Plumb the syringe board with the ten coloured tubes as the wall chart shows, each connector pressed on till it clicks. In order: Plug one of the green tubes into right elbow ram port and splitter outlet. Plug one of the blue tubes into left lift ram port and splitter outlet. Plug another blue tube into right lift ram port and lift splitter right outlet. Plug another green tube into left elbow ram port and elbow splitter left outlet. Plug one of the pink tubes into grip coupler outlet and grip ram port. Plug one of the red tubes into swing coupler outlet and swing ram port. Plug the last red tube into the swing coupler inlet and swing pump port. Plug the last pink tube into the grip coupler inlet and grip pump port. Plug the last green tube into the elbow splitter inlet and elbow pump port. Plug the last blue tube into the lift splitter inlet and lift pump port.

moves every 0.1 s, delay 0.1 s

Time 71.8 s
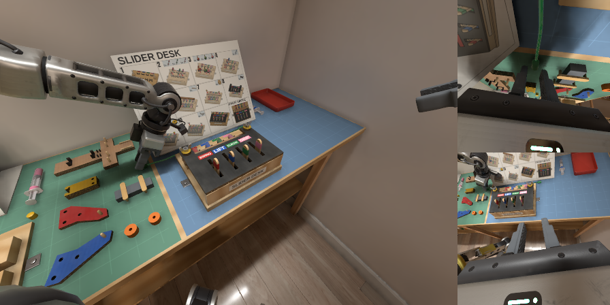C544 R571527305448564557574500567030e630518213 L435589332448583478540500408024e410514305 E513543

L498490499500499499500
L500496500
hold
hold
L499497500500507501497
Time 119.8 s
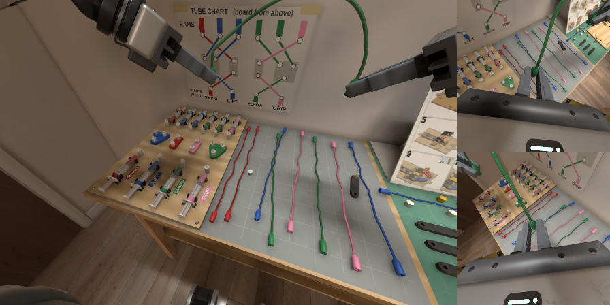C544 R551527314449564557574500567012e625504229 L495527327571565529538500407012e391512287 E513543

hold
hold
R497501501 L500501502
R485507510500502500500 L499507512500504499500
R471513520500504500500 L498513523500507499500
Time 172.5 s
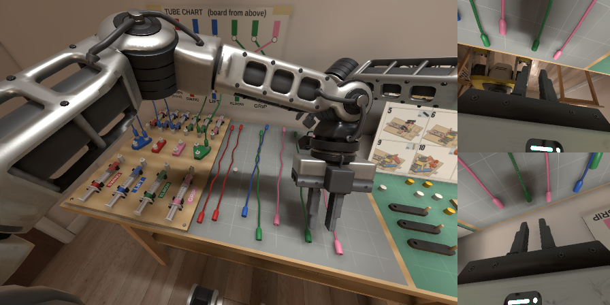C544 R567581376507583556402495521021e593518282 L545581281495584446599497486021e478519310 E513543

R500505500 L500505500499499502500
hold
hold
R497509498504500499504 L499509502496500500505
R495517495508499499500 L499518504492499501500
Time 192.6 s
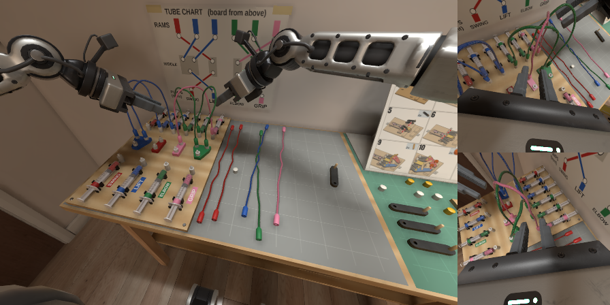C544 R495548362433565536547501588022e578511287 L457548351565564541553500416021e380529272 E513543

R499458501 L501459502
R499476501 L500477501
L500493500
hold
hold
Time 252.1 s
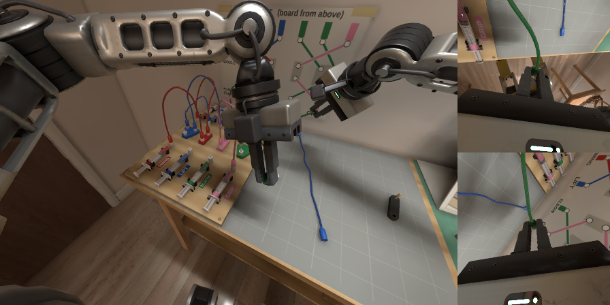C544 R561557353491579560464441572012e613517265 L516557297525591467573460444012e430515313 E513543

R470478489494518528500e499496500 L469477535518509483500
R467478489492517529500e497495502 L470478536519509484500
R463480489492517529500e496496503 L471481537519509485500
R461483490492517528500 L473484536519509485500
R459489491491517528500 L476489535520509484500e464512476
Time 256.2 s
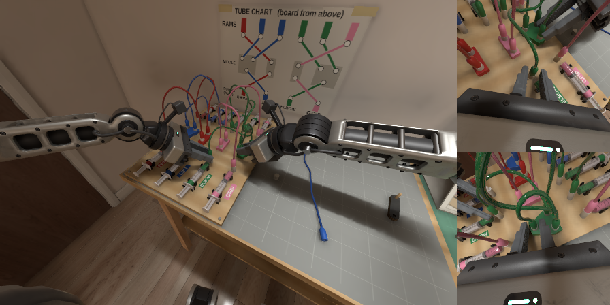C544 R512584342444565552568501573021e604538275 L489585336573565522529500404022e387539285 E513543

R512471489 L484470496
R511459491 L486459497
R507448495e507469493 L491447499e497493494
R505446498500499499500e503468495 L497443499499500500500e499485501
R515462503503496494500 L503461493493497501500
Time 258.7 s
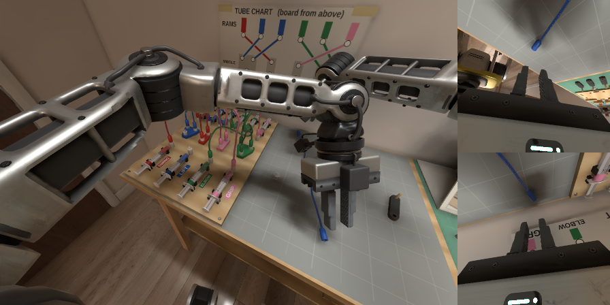C544 R572580376520585549408499540021e590523284 L553581281510583445599499517022e477528312 E513543

hold
R500500500 L500500500
L500500500501500500500
hold
R499501500501500499505 L500501501499500500507
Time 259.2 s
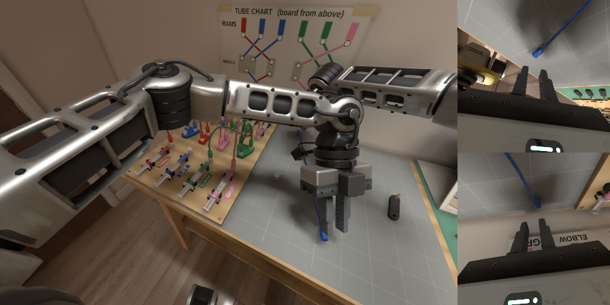C544 R572583376522585549407503536021e589524285 L553583281508582443598504519022e477529312 E513543

R496509499506496499500 L500509503496500498500
R492516498510492499500 L500516505494500496500
R493519498509492500500 L500518505495500497500
R494516499507494500500 L500515503497500498500
R497513499 L500512501
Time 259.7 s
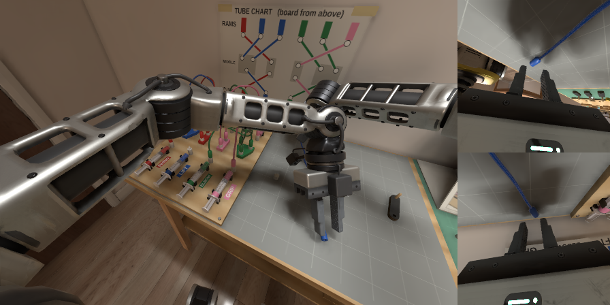C544 R569589376518578561404501527026e595527282 L553589283511577437598501518029e476536312 E513543

R499510500 L500509500
R500508500 L501507499
R501506500 L501505500
L500503500
hold
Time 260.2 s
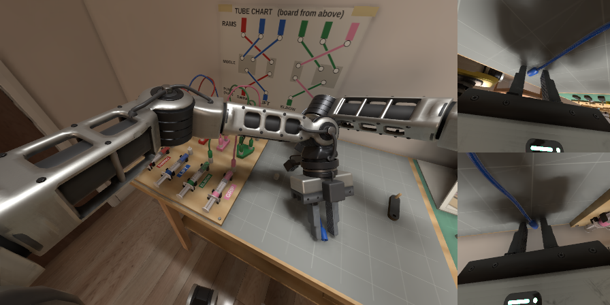C544 R569593376517576563403500526026e595528283 L554593283512577437598500518029e477538312 E513543

hold
R500502500500500500474 L500502500500500500471
hold
hold
hold
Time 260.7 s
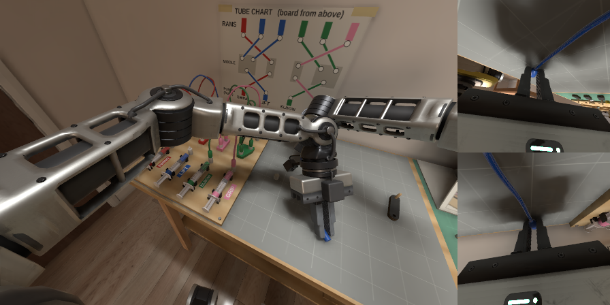C544 R568593376517576563403500526012e595528283 L554593283512577437598500519011e476538312 E513543

hold
hold
R501492499500504504500 L497491502502502497500
R502480497501507508500 L494480504503504493500
R501469496503509510500 L492470506504505491500
R501466495503511512500 L491467507505506490500
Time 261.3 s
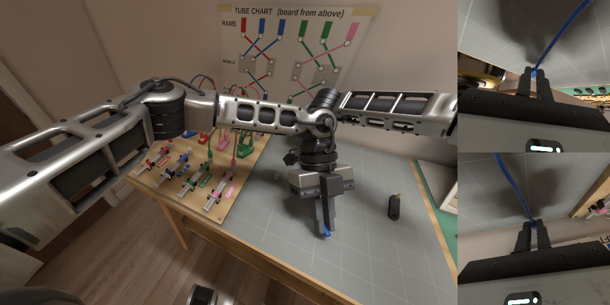C544 R569586374515576563407490534012e597525280 L551586285516578439599491514011e471534314 E513543

R500467494503512513500 L489467510506507489500
R500468493503512513500 L486468511506507488500
R499469493503512514500 L480469514506508488500e471483505
R497469492503512515500 L472469518507508489500
R496470490502513515500 L464469522508508489500
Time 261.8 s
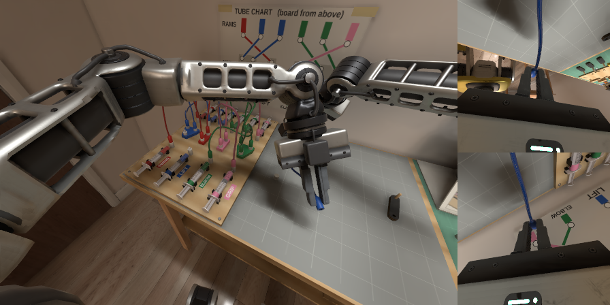C544 R568568371510576565423465553012e603519275 L542569292525581446595469498011e455525317 E513543

R495471488502513515500 L458470525508508489500
R494471487502513515500 L454471528508509489500
R493472486502514516500 L452472531509509488500
R492473486503515517500 L451474532509509487500
R491476484502515518500 L452476533510510487500
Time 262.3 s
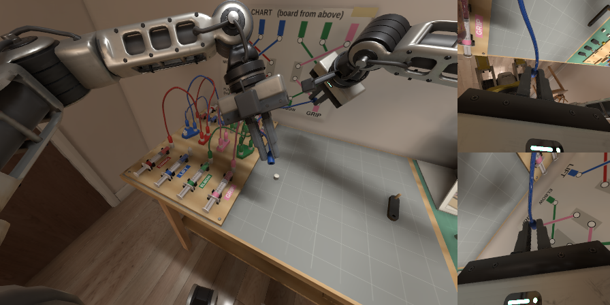C544 R565553363504575566453443567012e608515270 L517553308537582456583450477011e428522314 E513543

R489479483502515519500 L456479534511510488500
R486481481501516519500e505493492 L459481535512510488500
R475482478500517521500e500490496 L461482541514511488500
R463482476500518523500 L463483547516512488500
R451483475499519524500 L465483551518512488500
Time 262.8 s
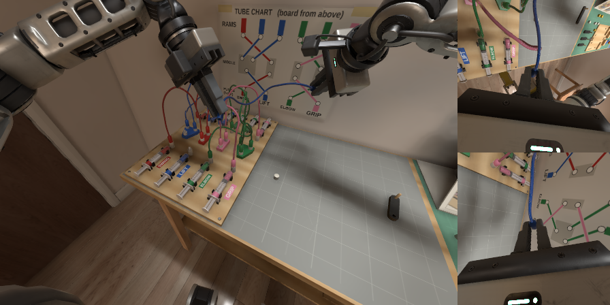C544 R553542352497573568500432573012e609511268 L494542329548581467562442448011e413523308 E513543

R444484475499520525500 L466484554519512487500
R438486476499520525500 L467486553519512487500
R436489480499520525500 L470489550519512487500
R437492486500519525500e463491522 L474492542519512488500
R439495492500519525500e460494521 L477496534519512488500
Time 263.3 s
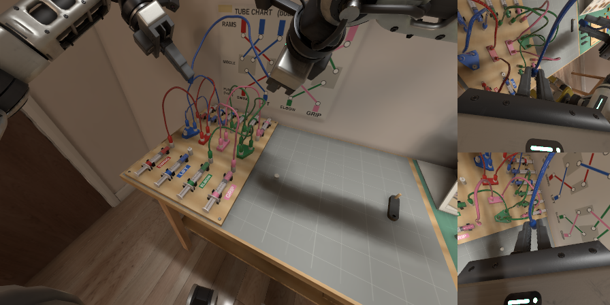C544 R520535341489571570555446563012e594506278 L477535356562576482533454418011e412524308 E513543

R438497500498519526500e455499522 L480499526521511489500
R435501507496519527500 L481501520522510491500
R432503511496519527500 L482502516523510492500
R432504512497518526500 L485504514523510492500
R443505512498515521500 L489505510519508493500
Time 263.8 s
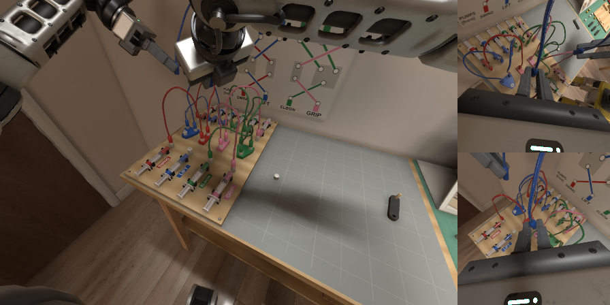C544 R484535344481567571591486538012e565508289 L467535367573568499509488401011e407528305 E513543

R458508509498510516500 L492508506513506495500
R478519505499505509500 L497519503507503498500
R493534502 L499534502
R500553501 L500553501e490520491
R501565501500500500500 L499565500e490521491
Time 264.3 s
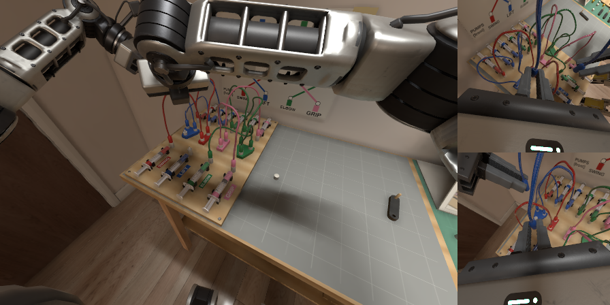C544 R473550346478565572596500529012e555518292 L465550369576565503504500400011e402536301 E513543

R500561500 L500560500
R500548499 L500548499
R501533499 L500533499
R501522499 L500521500
R500510500 L500510500
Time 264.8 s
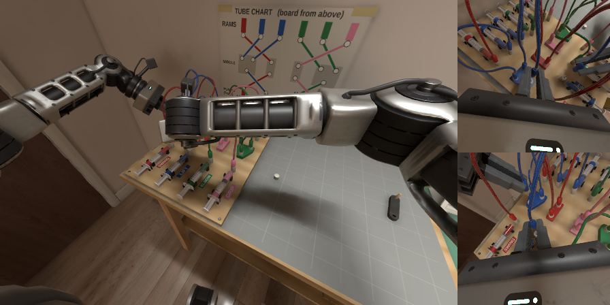C544 R473574346478565572596500529012e556530293 L465574368576565503504500400011e400544298 E513543

R500503500
hold
hold
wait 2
R498506499502500501500 L499510499
R497512497503500501500e499504500 L499519498
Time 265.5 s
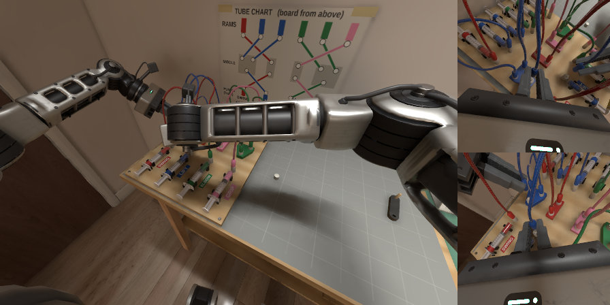C544 R473576346478565573596500529012e555531293 L465576368576565503504500400011e400545298 E513543

R497514497503500501500 L499515499
R499510499 L500505499
R500508500 L500502500
R500506500 L500505500
R500507500 L500507500
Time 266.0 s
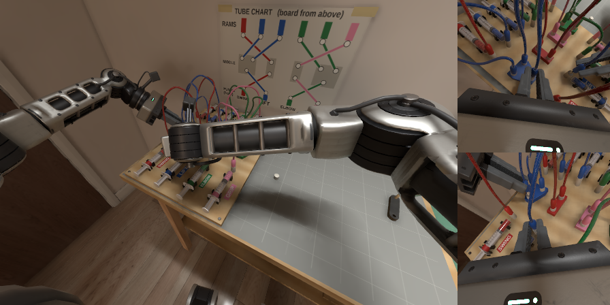C544 R472581346477562575596500529012e555534293 L464581368576565503504500400011e400547298 E513543

R500508500 L500508500
R500511500 L500510500
R500514500 L500515500
R500517500 L500519500
R500520500 L500522500
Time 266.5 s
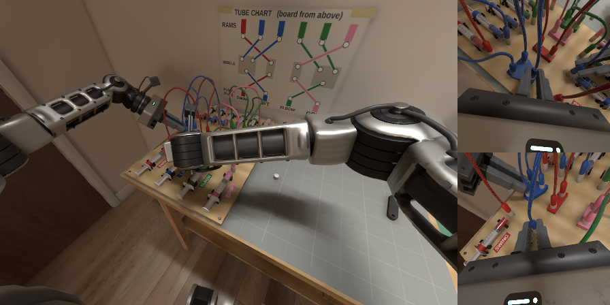C543 R472585346477560576596500529012e554537293 L464584368577563504504501400011e400549298 E513543

R500517499 L500519500
hold
hold
hold
R500509500 L500509500
R500502500495500498510 L500502500498501504510
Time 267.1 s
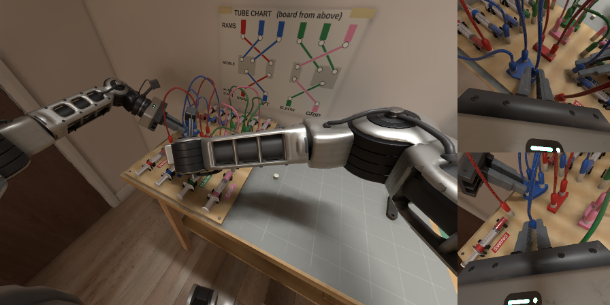C543 R472585346477560577596500529012e554537293 L464584368578563504504501400012e400549298 E513543

R500501500496500499509 L500500500
hold
hold
R500498499 L499499500500500500500
R502492493 L492493500
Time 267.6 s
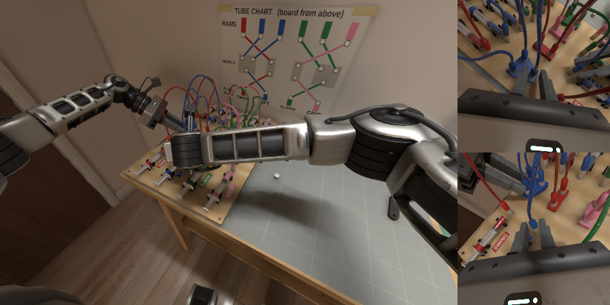C544 R472585346477562575596501529021e554536293 L464584368576565502503500400022e400548298 E513543

R504484486 L485484500
R505472485e508480500 L484471500e497495499
R505461488 L486461500e495484499
R502451493 L491452500
R501445497 L495445501
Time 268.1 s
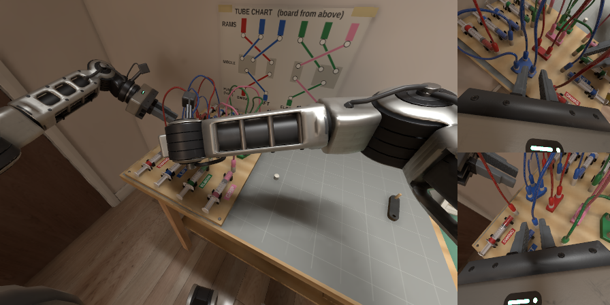C544 R474570339477562575596501529021e558526293 L457570368576565502503500400022e398541297 E513543

R500442500 L499444501
R500442502500500499529 L500444501500500500529
R499444502 L501446500
R499447502 L501448501
R499452502 L502452501
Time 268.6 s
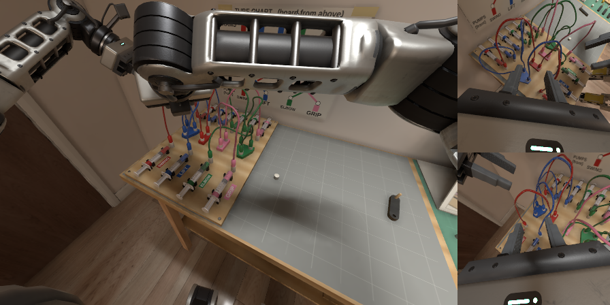C544 R474539339478563574596500529050e557511290 L457539368576565502503500400051e403530302 E513543

R499459502 L502459501
R500476501 L501476501
R500492501
hold
L500501500
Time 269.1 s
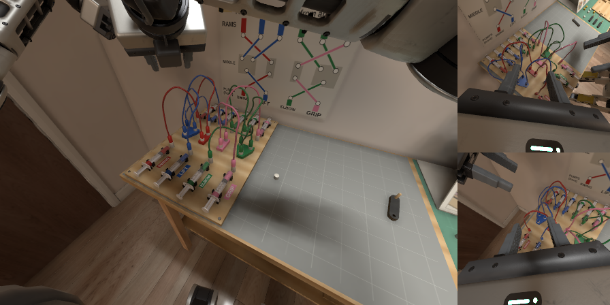C544 R474525340478563574596500529050e556506288 L457525369576565502503500400051e407524304 E513543

hold
hold
L500501500
R500501500
L500501500
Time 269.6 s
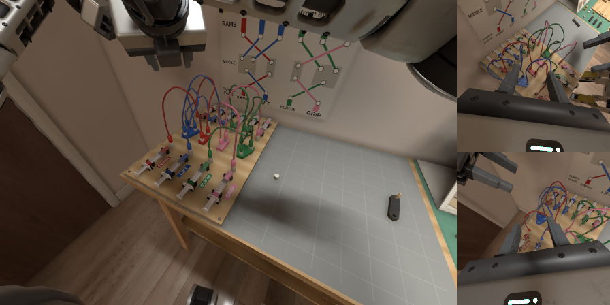C544 R474525340478563575596500529050e556506288 L457525368576565502503500400051e407524304 E513543

hold
hold
hold
hold
hold
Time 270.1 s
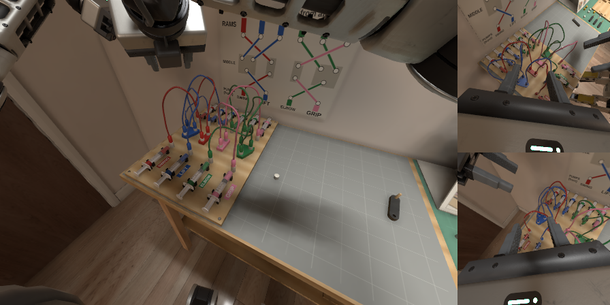C544 R474525340478563575596500529050e556506288 L457525368576565502503500400051e407524304 E513543

done
